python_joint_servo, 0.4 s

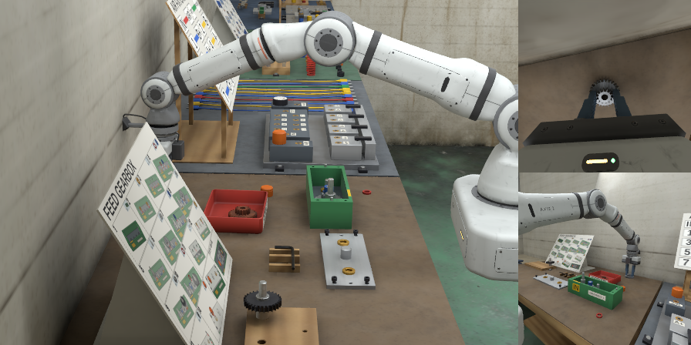R joints 5 65 51 0 65 -3, 785 -63 24, 0 0 -100, -3 -100 0, 31. Torso joints 525. Base. Camera 408 1660 672, 9 -94 -33, -99 -10 1
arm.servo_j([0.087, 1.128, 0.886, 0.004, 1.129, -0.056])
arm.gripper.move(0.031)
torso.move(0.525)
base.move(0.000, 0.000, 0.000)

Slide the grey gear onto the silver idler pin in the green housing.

arm.servo_j([0.088, 1.104, 0.897, 0.003, 1.141, -0.052])
arm.gripper.move(0.000)
